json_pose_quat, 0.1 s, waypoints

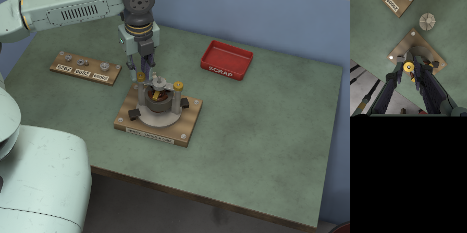R 640 -206 158, 0 0 -100, 52 -85 0, 23. Base. Camera -308 -344 1166, 63 3 -78, 8 -100 3
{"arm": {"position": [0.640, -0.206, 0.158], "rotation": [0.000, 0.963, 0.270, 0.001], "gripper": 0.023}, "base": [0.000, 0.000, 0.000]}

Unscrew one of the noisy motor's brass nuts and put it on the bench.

{"arm": {"position": [0.639, -0.206, 0.159], "rotation": [0.000, 0.858, 0.514, 0.001], "gripper": 0.000}}
